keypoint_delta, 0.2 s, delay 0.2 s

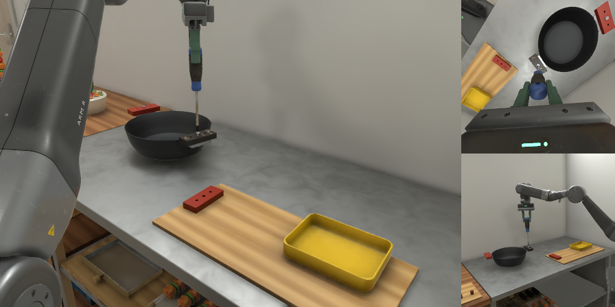R -83 161 908, 0 100 0, -17 0 99, 32. Base. Camera 1312, 0 41 91, 100 -1 0

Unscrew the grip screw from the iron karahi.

R500505500474501514525501490 B500500500
